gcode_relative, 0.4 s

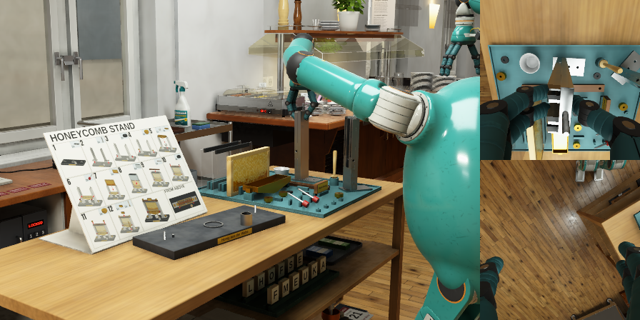R 400 -324 376, 0 -1 -100, 0 100 -1, 126, tips 0 -75 146, 12 74 147, -12 74 147. L 594 174 229, 0 -1 -100, -89 -46 0, 18, tips 0 17 144, 12 -18 146, -12 -18 146. Base. Camera -1186 1211 480, 89 -41 -19, -41 -91 0

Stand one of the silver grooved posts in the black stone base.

T2 G91 G1 X-22.5 Y17.4 Z21.8 A0.0 B0.0 C0.0 S3.1
